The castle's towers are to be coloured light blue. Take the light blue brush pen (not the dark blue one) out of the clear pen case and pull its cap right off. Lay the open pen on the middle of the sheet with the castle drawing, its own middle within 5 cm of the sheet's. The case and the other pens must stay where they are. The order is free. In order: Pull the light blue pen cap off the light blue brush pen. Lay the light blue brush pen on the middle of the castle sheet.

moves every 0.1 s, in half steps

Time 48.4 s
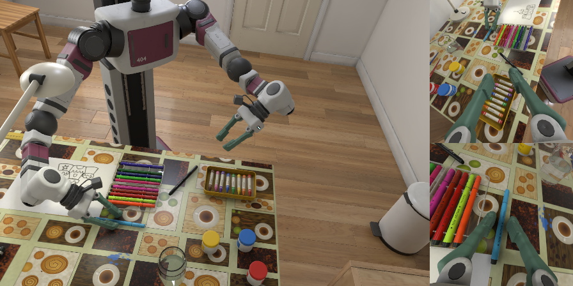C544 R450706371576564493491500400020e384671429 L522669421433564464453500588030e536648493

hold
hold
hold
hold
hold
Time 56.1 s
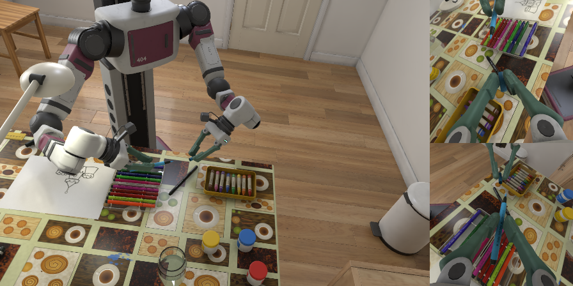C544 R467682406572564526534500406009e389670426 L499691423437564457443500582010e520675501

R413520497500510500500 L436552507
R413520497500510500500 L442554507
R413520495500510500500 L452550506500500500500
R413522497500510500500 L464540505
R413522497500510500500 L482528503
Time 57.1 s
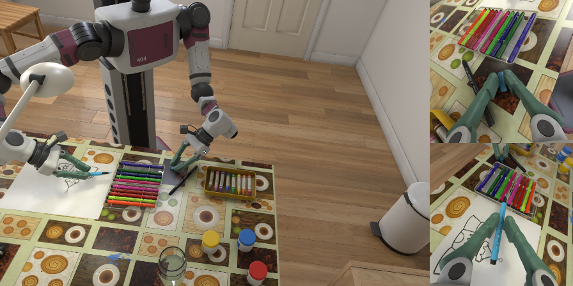C544 R420696403576564514519500402009e350646446 L485706425437564456443500582010e505685505

R418534499
R422534498
R434530499
R448526500
R472520500
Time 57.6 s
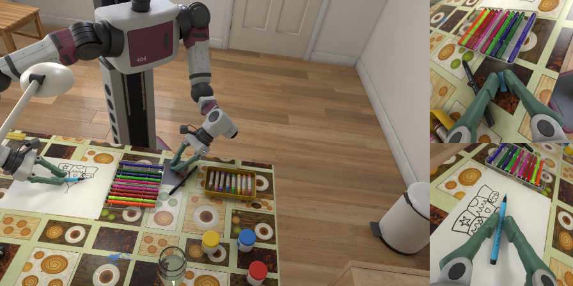C544 R401704403575564513518500402009e348648451 L485706425437564456443500582010e505685505

R494514500
R502510500
R502504500
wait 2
R500502502
R500504500500500500514 L500500500500500500513
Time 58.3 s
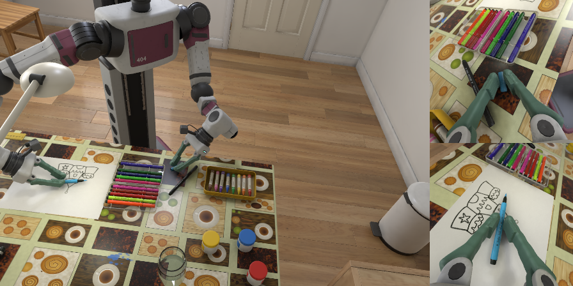C544 R401705403575565514518500402009e349650451 L485706425437564456443500582010e505685505

R500504500
hold
hold
hold
hold
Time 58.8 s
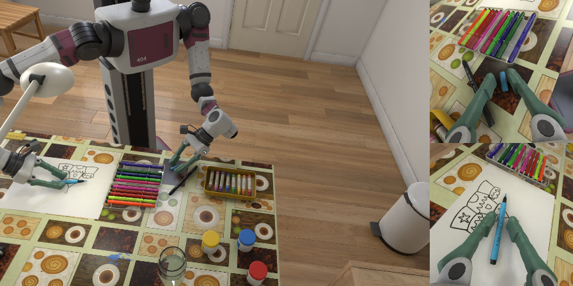C544 R401706403575564514518500402023e349651451 L485706425437564456443500582023e505685505

hold
hold
R500496500 L500496500
R500486500e500486500 L500486500e500486500
R500470500e502472500 L500470500e500470502
R500458502e500460500 L500458500e500460500
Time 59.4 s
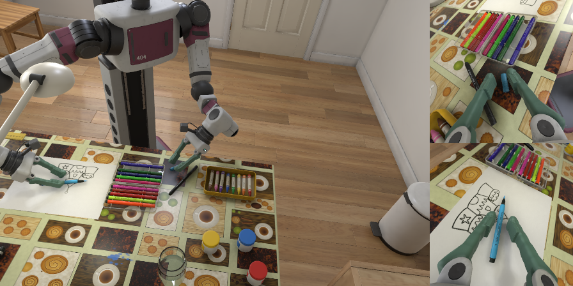C544 R401702403575564514518500402023e349647451 L485703424437564456443500582023e505681505

R500448502e496448500 L500448502e500458498
R500452500e498452500 L500452502e500458500
R500456500e500458500 L500458500e500458500
R502460500e500462500 L500462500e500460500
R502460500e500462500 L500460500e500460500
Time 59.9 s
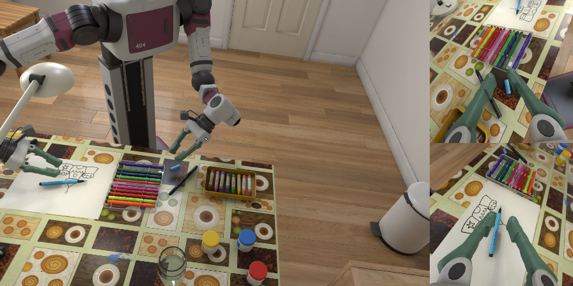C544 R401690403575565514518500402023e348634451 L485690425437564456443500582023e505670505

R500460500e500462500 L500460500e500460500
R500460502e500462500 L500460500e500460500
R500460502e500462500 L500460500e500460502
R500466500e502470502 L500466500e498462502
R500480500e504484502 L500480502e498470504
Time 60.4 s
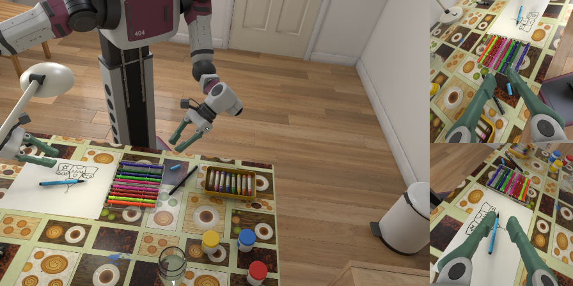C544 R401679403575565514518500402023e348624451 L485679424437564456443500582023e505659505

hold
hold
hold
hold
hold
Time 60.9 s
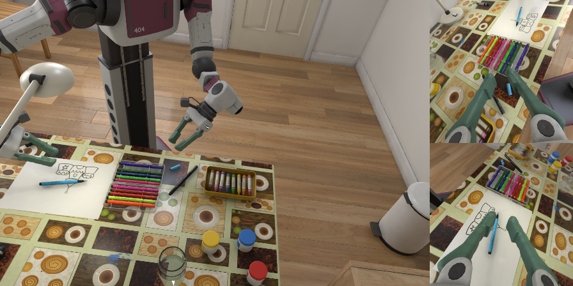C544 R401679403575564514518500402023e349623451 L485679425437564456443500582023e505657505

hold
hold
hold
hold
hold
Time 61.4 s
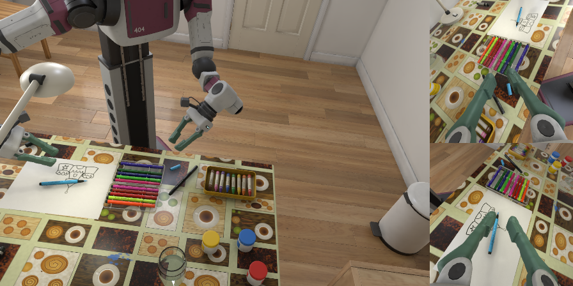C544 R401679403575564514518500402023e349623451 L485679425437564456443500582023e505657505

done
